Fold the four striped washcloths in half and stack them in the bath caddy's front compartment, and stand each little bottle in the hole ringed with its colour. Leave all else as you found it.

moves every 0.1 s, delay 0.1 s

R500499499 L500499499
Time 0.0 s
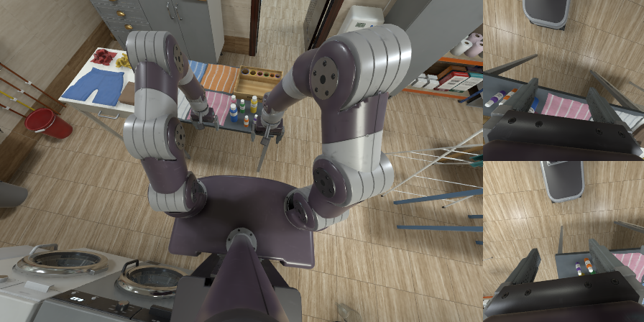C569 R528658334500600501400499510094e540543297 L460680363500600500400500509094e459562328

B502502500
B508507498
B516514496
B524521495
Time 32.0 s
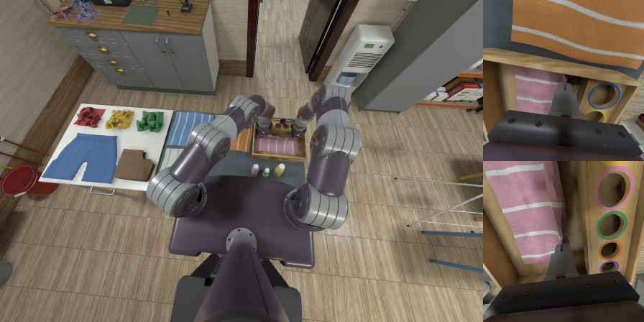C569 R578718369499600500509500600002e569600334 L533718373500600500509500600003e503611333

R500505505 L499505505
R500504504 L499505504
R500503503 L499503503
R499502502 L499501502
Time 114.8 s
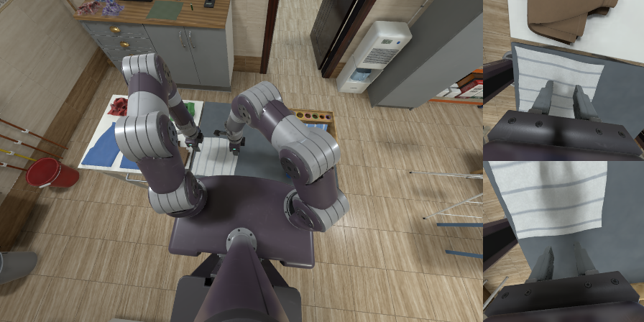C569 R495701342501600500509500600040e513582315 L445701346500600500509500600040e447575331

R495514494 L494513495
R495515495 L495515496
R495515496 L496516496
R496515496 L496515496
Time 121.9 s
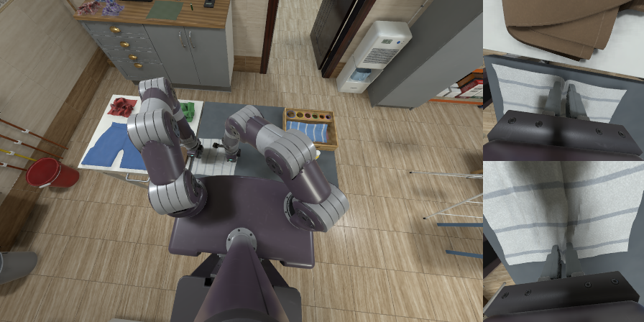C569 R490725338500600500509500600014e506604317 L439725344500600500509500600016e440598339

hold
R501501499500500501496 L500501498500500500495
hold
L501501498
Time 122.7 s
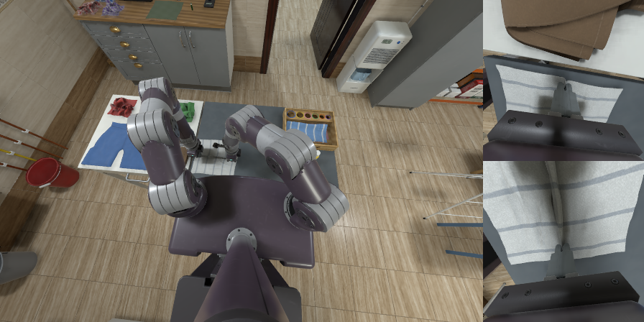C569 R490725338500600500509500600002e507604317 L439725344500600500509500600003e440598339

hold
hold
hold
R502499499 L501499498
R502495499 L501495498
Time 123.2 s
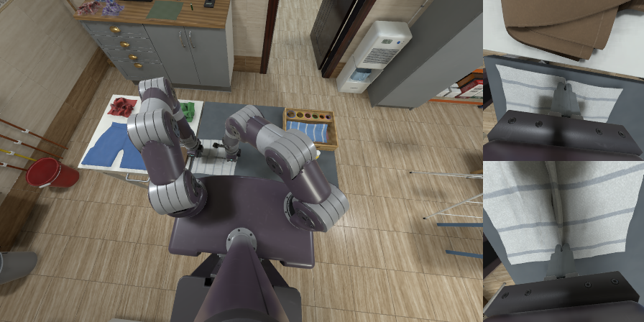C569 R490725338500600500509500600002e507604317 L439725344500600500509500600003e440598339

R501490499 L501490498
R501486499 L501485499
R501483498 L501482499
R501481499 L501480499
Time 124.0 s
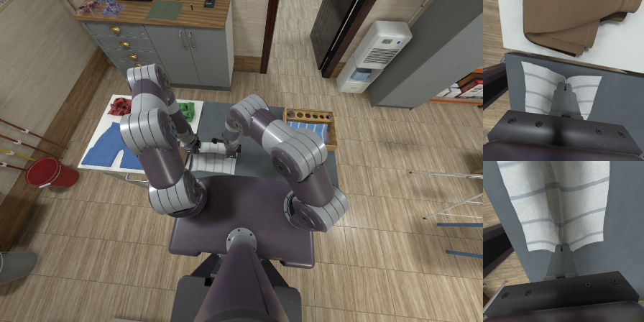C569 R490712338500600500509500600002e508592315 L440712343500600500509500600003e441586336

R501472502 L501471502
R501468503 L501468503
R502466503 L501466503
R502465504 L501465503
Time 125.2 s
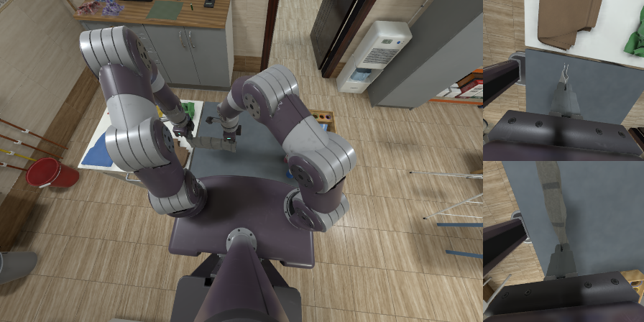C569 R491677343500600500509500600002e516566308 L440677348500600500510500600003e446556320

hold
hold
hold
hold
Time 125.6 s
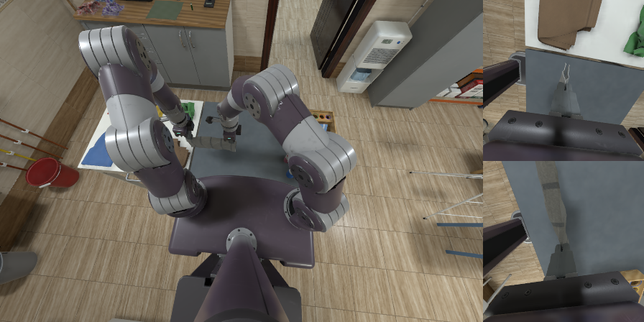C569 R491677343500600500509500600002e517566308 L440677348500600500510500600003e446556320

hold
B503494500
B509483500
B515471500
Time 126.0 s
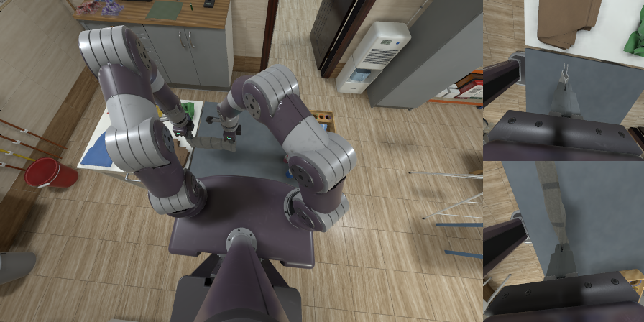C569 R492677343500600500509500600002e518566308 L441677348501600500509500600003e447556320

B520460500
B523453500
L503499500500500501500 B526448500
B526448500
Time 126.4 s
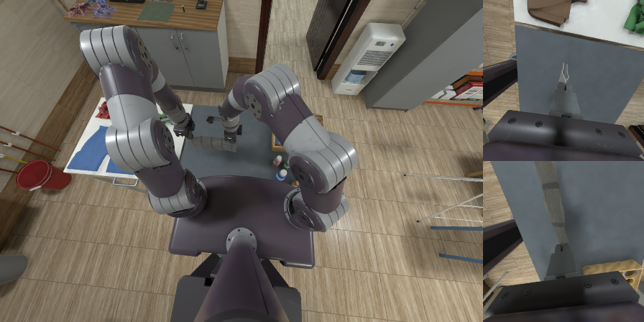C569 R491677343499600500509500600002e514565307 L440677348500600500510500600003e443556319

R498499499500500499500 L498500499 B525451500
R498499498 B522457500
B517465500
B512476500
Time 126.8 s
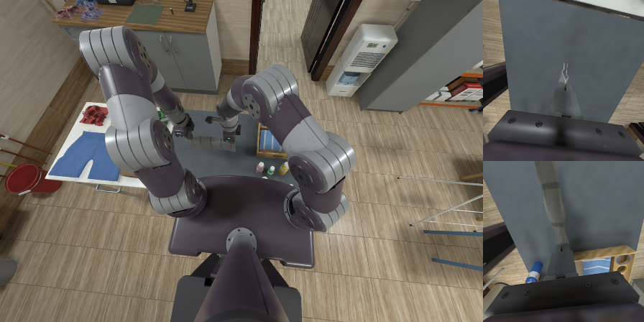C569 R490677343500600500509500600002e513566306 L439677347500600500509500600003e443556319

B506488500
hold
hold
hold
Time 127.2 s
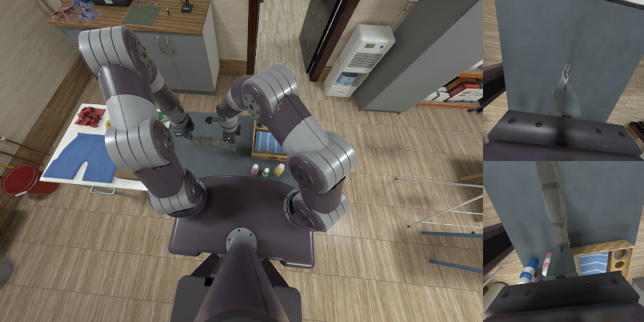C569 R490677342500600500509500600002e515566307 L439677347500600500509500600003e444556319

hold
hold
hold
hold
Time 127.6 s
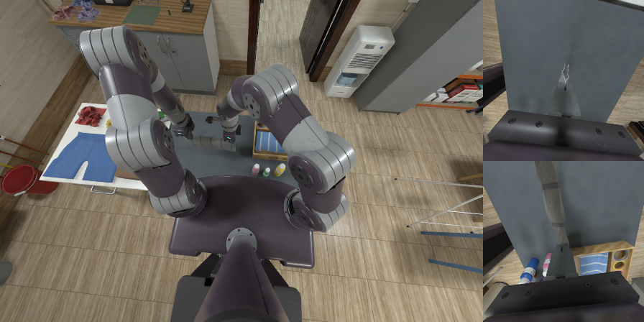C569 R491677343500600500509500600002e516566308 L440677348500600500509500600003e446556320

R500499498
hold
hold
hold
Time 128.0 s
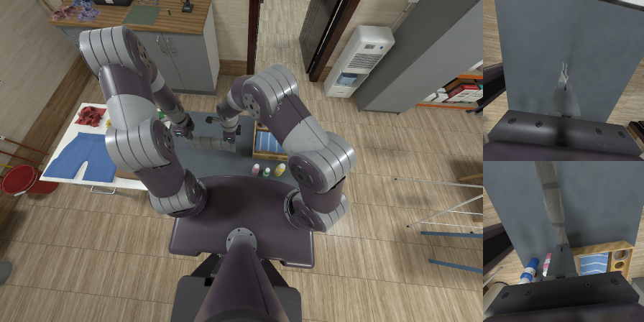C569 R491677343500600500509500600002e517566308 L440677348500600500509500600003e446556320

R504499499 L504499499
R507499498 L507499498
R512499497 L512499498
R517499497 L517498497
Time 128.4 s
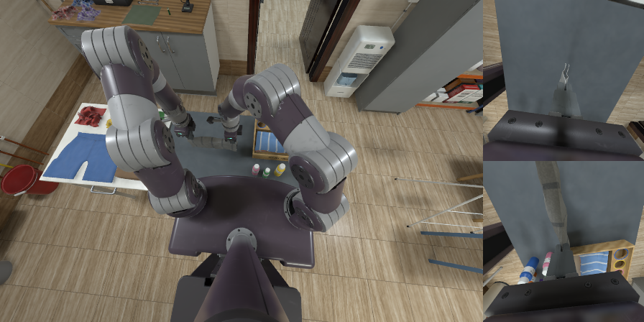C569 R492677343500600500509500600002e517565308 L441677347500600500509500600003e447556320

R522499497 L522498496
R526499497 L526499496
R530499495 L530499496
R533499495 L533499496
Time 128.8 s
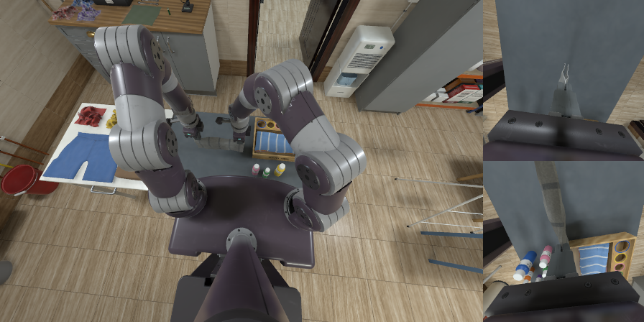C569 R502677342500600500509500600002e522563308 L452677346499600500509500600003e453555320

R536499495 L536499495
R538499494 L538499495
R541499494 L541499494
R542499494 L543499494
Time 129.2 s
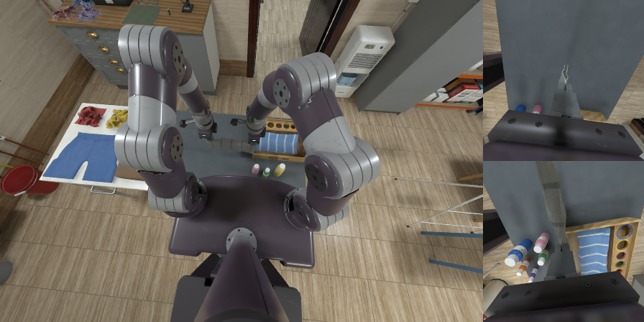C569 R518677340500600500509500600002e530560308 L467677345499600500509500600003e463555319

R542499494 L543499495
R543499494 L543499494
R543499494 L543499494
R542499495 L543499494
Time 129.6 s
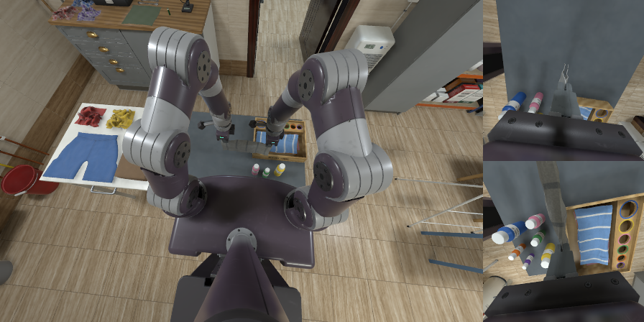C569 R537677338500600500509500600002e541557308 L486677342499600500509500600003e475555317

R541500494 L542499494
R540499494 L541499495
R538499495 L539499494
R535499495499500500500 L536500494
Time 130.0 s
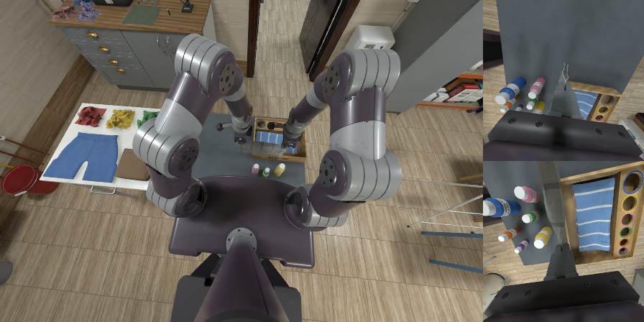C569 R553677336500600501509499600002e552556307 L502677341499600500509500600003e486557315

R532499495 L532500495
R529499495 L530499496
R525499496 L526499496
R521499496 L521499495
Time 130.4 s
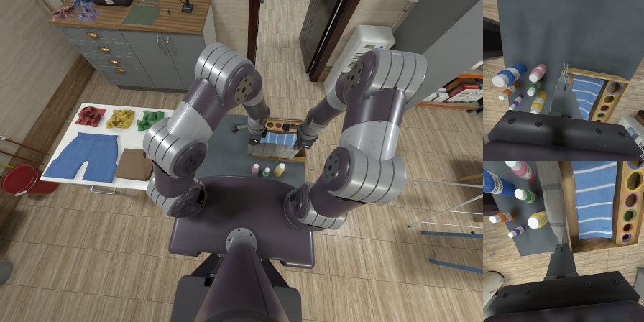C569 R569677333499600500509500600002e562556306 L518677338499600500509500600003e494559312

R516499496 L515499496
R511499497 L511499497
R507501497 L507501496
R504504496 L505504495
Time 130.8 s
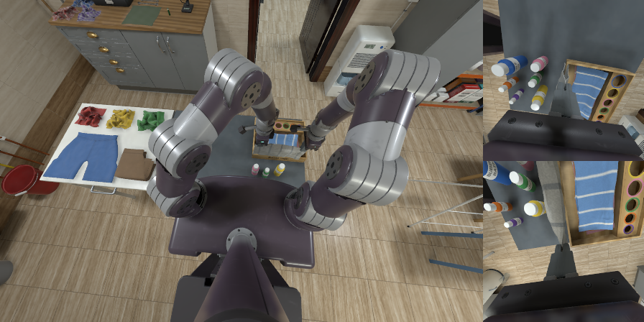C569 R576677332500600500509500600002e566556305 L525677337499600500509500600003e498561311

R503507494 L503508494
R503510493 L503511493
R502512492 L503512493
R502513493 L502513493
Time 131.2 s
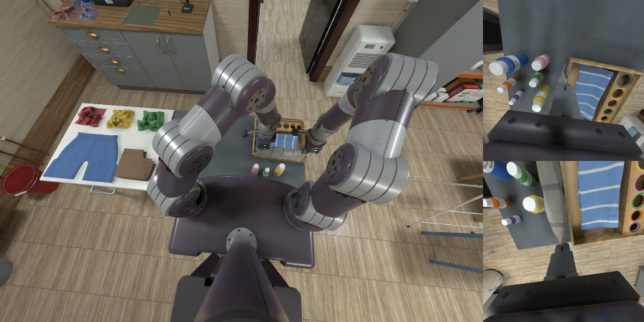C569 R578681330500600500509500600002e569558306 L527681334499600500509500600003e501563311

R502512493 L501512493
R501511493 L501511494
R500508495 L500508495
R499505496 L500505496
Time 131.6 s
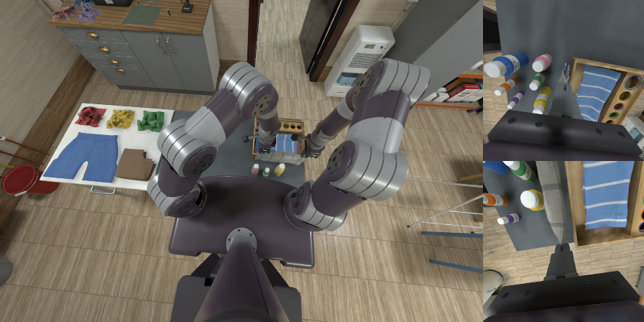C569 R579687327500600500509500600002e571562308 L528687332499600500509500600003e504567311

hold
hold
hold
hold
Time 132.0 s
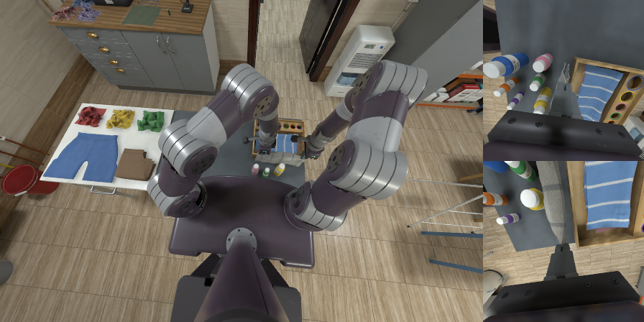C569 R579688327500600500509500600002e571564309 L528688331500600500509500600003e505568311

hold
R498499499 L497500499
hold
hold
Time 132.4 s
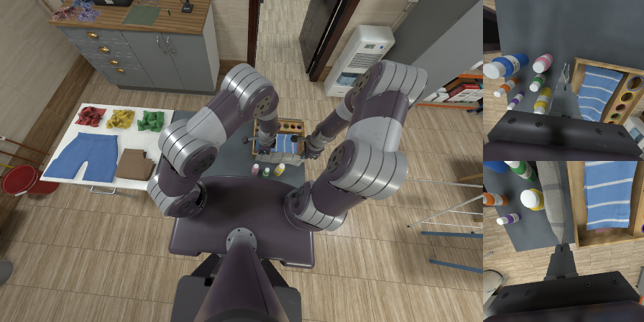C569 R579688327500600500509500600002e571564309 L528688331499600500510500600003e504568311

hold
hold
hold
R499500501 L499500501
R499501504 L499501504
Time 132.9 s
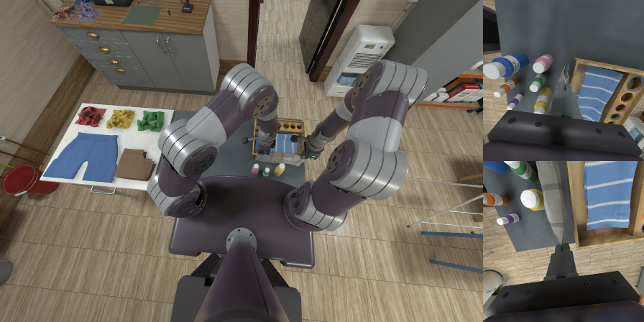C569 R579688327500600500509500600002e571564309 L528688331499600500509500600003e504568311

R499502507 L500503507
R500504510 L500504510
R500505512 L500505512
R500505513 L500506513
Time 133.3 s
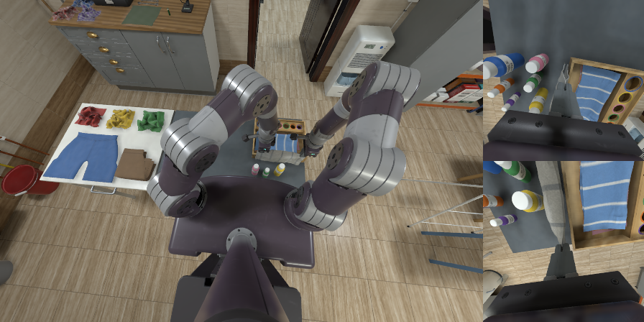C569 R579690331500600499509501600002e571565311 L528690335499600500510501600003e505570313

R500506513 L500506513
R501506513501500500500 L500506513
R501505513 L500505513
R500505512 L500505513
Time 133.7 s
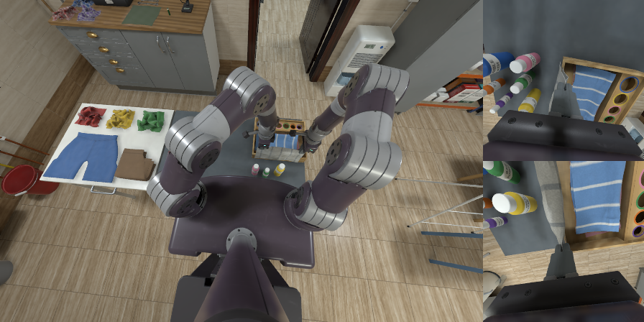C569 R580693337500600500509500600002e571569315 L529693341499600499509501600003e505574317

R500506513 L500506513
R500506514 L500506513
R500506513 L500506514
R500506513 L500506514
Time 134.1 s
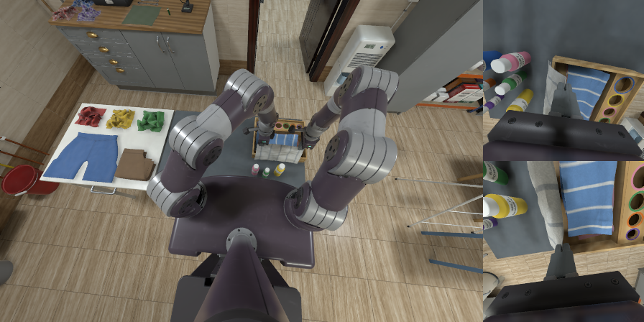C569 R580696343500600500509500600002e571573318 L530696348500600499509501600003e504579320

R500506513 L500507513
R500507513 L500508512
R501507512 L500508512
R500508512 L501507513
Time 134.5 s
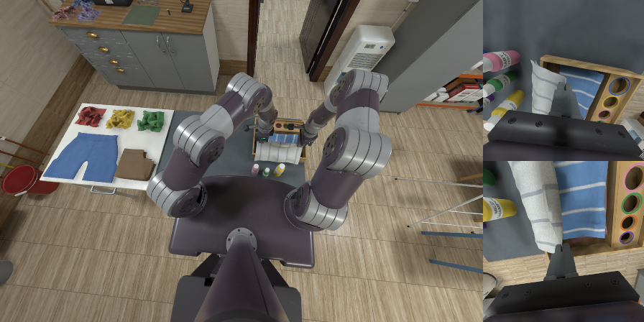C569 R581699349500600500509500600002e571578321 L530699354499600499510501600003e504584324

R500508512 L501507512
R500507512 L500508511
R500507511 L500508511
R500507511 L500507511
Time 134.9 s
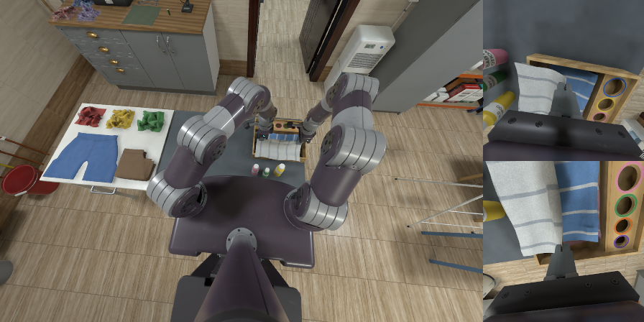C569 R581703355500600500509500600002e571583324 L531703359499600499510501600003e504589327

R500507511 L499507511
R500507510 L500507511
R500507509 L500507510
R500506509 L500507509
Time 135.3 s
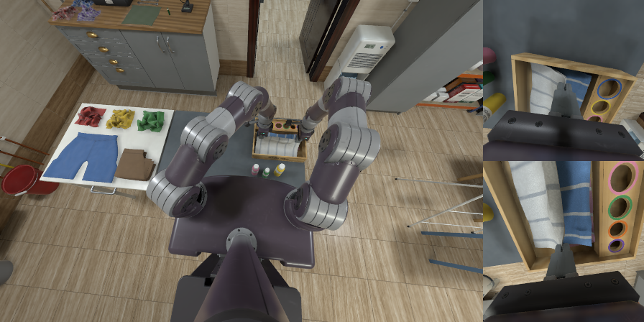C569 R582707360500600500509500600002e572588327 L531707365500600499510501600003e504595329

R500506509 L500507509
R500507509 L499506509
R500506509 L499507509
R500506508 L500507508
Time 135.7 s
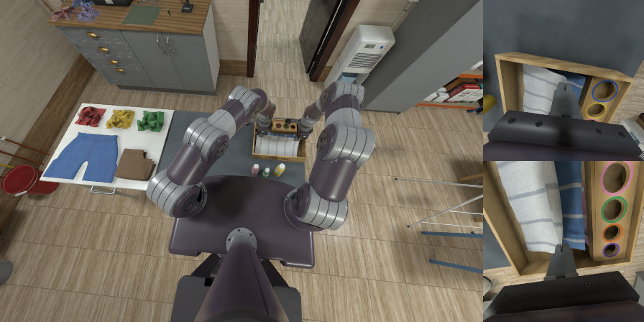C569 R582711364500600500509500600002e572593329 L531710369500600499510501600003e503601331

R500506507 L500505507
R500505507 L500504507
R500503507 L500504506
R500503507 L500504506
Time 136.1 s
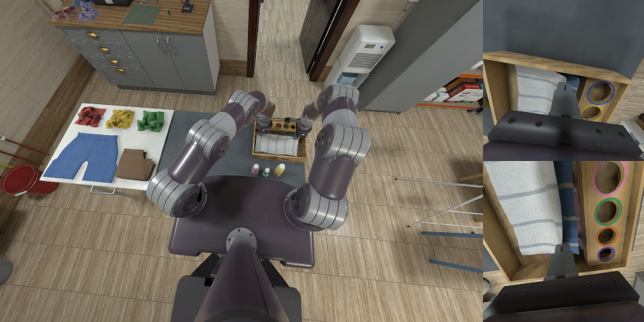C569 R583713368500600500509500600002e572597331 L532713373500600499510501600003e503606333

R500503507 L499504505
R499503506 L499503504
R499501504 L499501504
R500500503 L499501502
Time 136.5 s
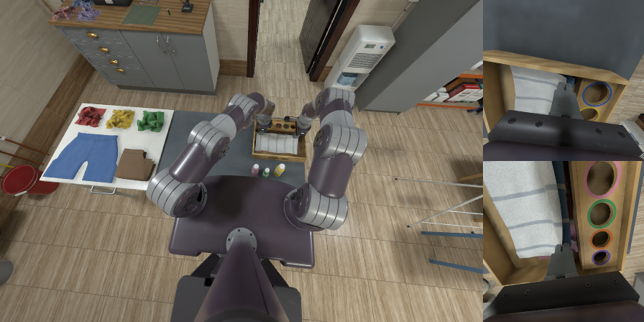C569 R583715371500600500509500600002e571601332 L532715375500600499510501600003e502610333

hold
R499499499
hold
R499499499
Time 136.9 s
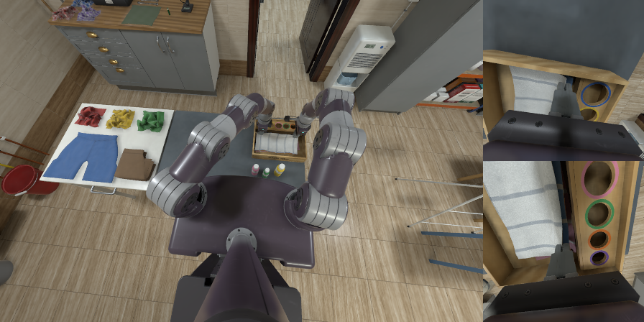C569 R583715372500600500509500600002e571602332 L532715376500600500510500600003e502611333

R499499500500500500510 L499499499500500500510
R499499500500500500506 L499499500500500500506
R499499501 L499499501
R499499501500500499508 L499499501501500500508
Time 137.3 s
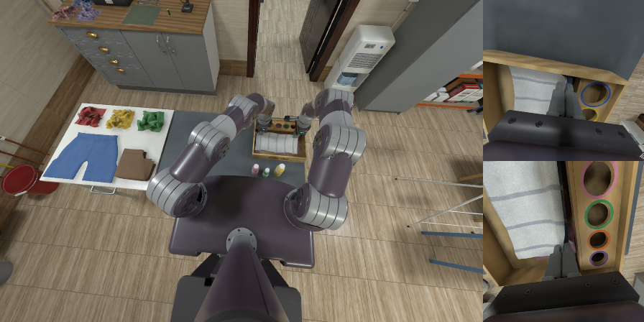C569 R583715372500600500509500600006e571602332 L532715376500600500510500600007e502612333

R499499501 L499499501
R499498500 L499498500
hold
R499497499 L499497499
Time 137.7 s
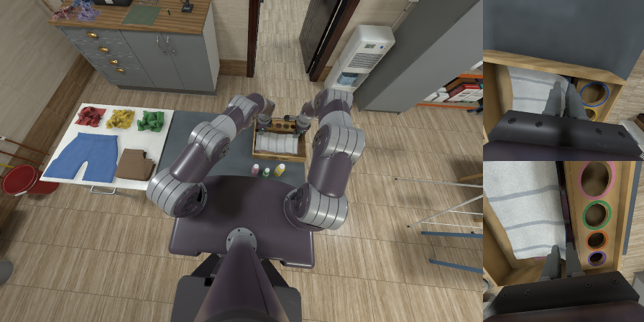C569 R583715373500600500509500600014e571602332 L532715376500600500510500600015e502612333

R499496499 L499496499
R499494499 L499494499
R499492499 L499492498
R499489499 L499489499
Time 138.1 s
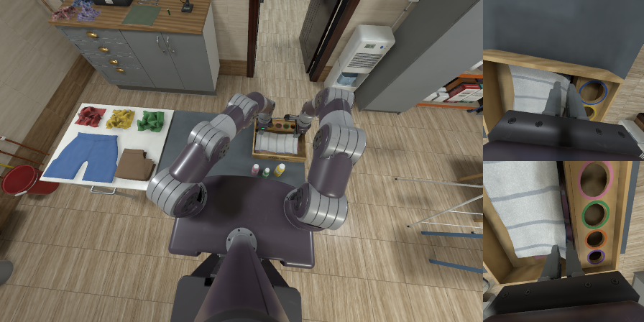C569 R583714373500600500509500600014e571601332 L532714376500600500510500600015e502610333

R499487499500500500503 L498487499500500500503
R499485499 L498485499
R499483499 L499484499
R498481498500500500503 L498481499
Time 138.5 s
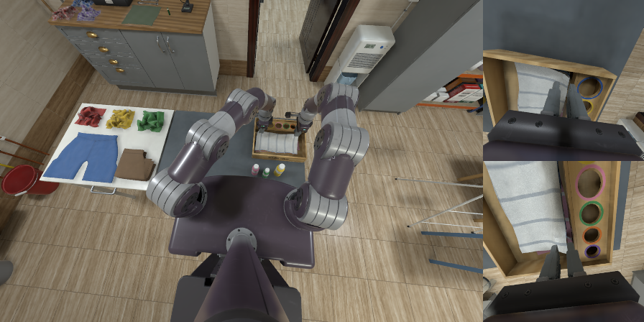C569 R583708373500600500509500600017e571597331 L532708377500600501510500600018e502605333

R497478499500500500507 L496478498500500500507
R495475499 L495475498
R493474498500500500504 L493475498499500500504
R492477498 L492477498
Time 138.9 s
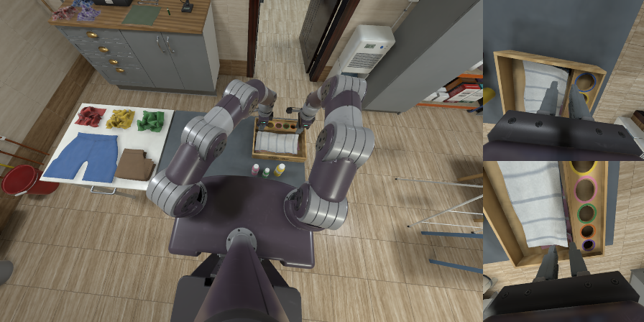C569 R582698372500600500509500600029e570589329 L531698376500600501510499600029e501597333

R491481498 L491480497
R491485497 L489485496
R491488497500498500504 L488488496500500500505
R490490496500496500500 L485489495
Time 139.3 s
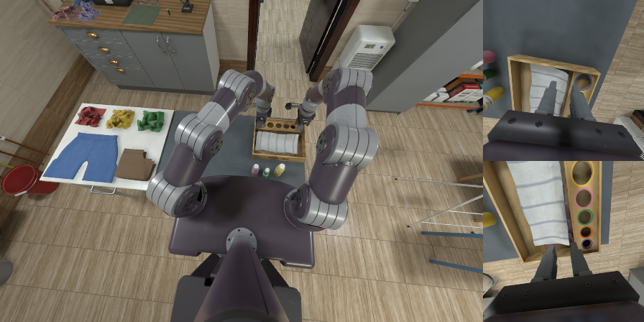C569 R578691372500600500508500600033e567581327 L527691375500600500510500600034e498588332

R489491496499495500500 L483490493500500500503
R489491495500493500500 L480490492
R488491494500491500504 L477490491
R487490495500490500500 L475489490
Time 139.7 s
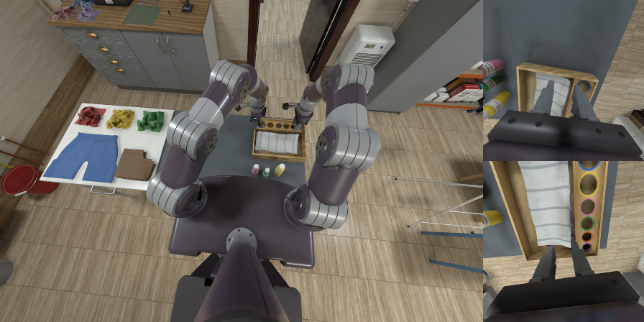C569 R575688370500600500501500600032e565577326 L520687373500600500510500600037e494581331

R487491494500489500500 L474490489500500500505
R486492493500488500500 L471491488
R485492493500487501503 L470492487
R485492493499485501500 L469491486
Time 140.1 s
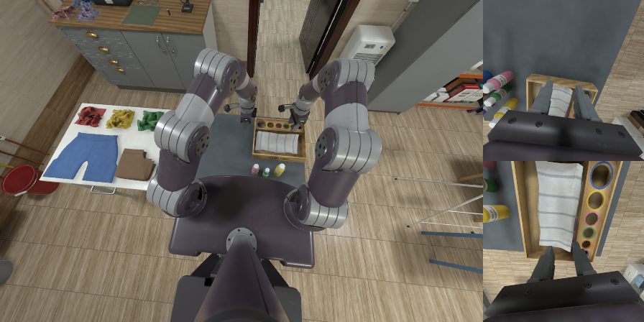C569 R569684368500600501484500599036e561573324 L509683369501600501510499600042e488572329

R485492493500484500500 L468491485499500501505
R485493492500484500500 L467492485
R485493492500484500503 L466493485
R485493492500483500500 L466493484
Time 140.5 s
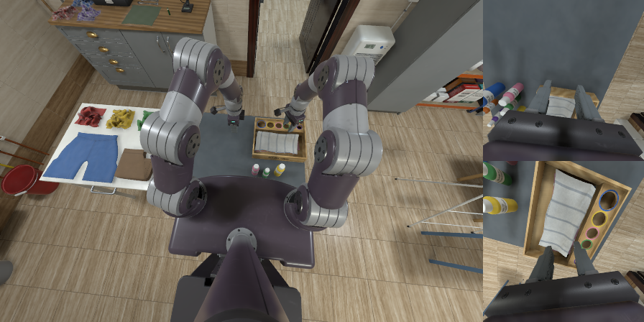C569 R562681365500600500458500591043e558569322 L493679362500600500510500600047e480565326

R485493492500483500500 L465493484500500500504
R485494492499483500500 L465493484
R485495492499482500503 L465493484
R485495492500482501500 L466494484
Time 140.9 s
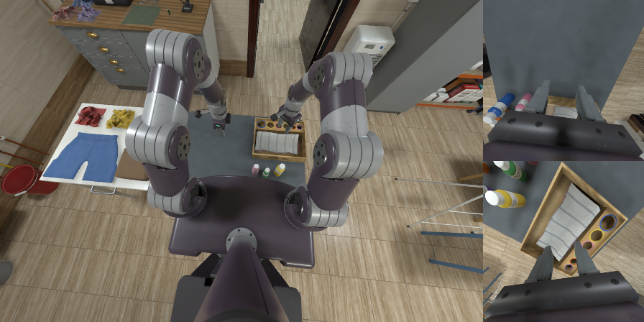C569 R555678362501600500435500576046e554566320 L478676356501600500510500600051e471559323

R486494492500483501500 L466494485500500501504
R487495492500483500500 L467494485
R487495492500484500500 L468495485
R487496492500484500500 L470495486
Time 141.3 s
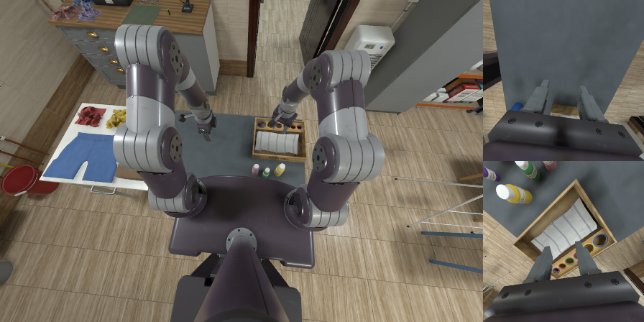C569 R549676359500600500417500556045e550563317 L463674349501600501510499600055e462554319

R489496493500484500503 L471495487500500501503
R489496493499485501500 L472496487
R490496494499487501500 L474496488
R491497495500488500500 L476497489
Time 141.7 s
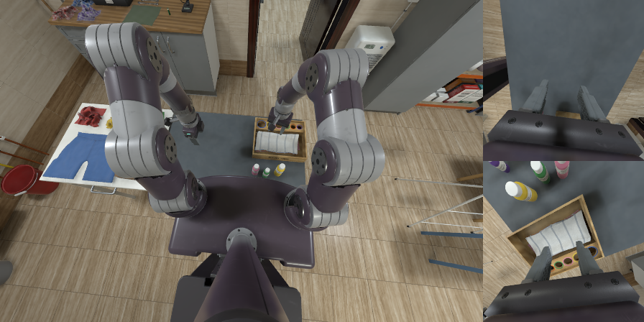C569 R544675356500600500406500535048e547561315 L450672344500600501510499600058e454552315

R492497494500488500500 L478497490
R493497495500489500500 L481497491
R493498495500491500500 L484497492499500500503
R495499496500493500500 L486497493
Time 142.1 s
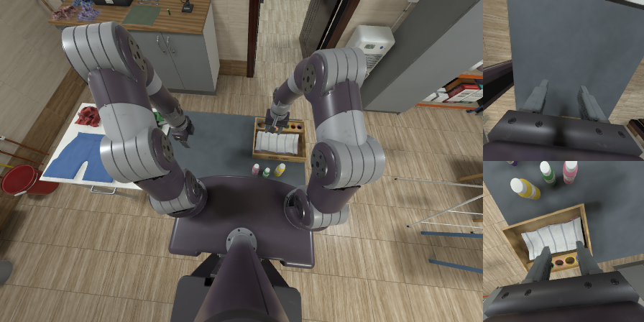C569 R540674354500600500402500518048e545560314 L441671340500600500510499600058e448550312

R497498497500495501500 L489498494500500501500
R498498498500496501500 L493499496
R499499498500497500500 L496499497
hold
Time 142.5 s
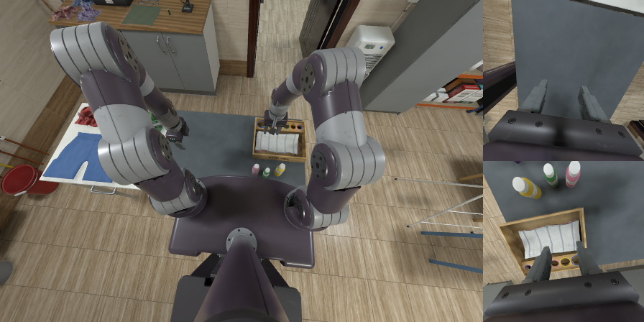C569 R539673354500600500401500510048e544560313 L437671338500600500510500600061e445550311

hold
R500499499
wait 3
R501499499 L502499499
R502500499
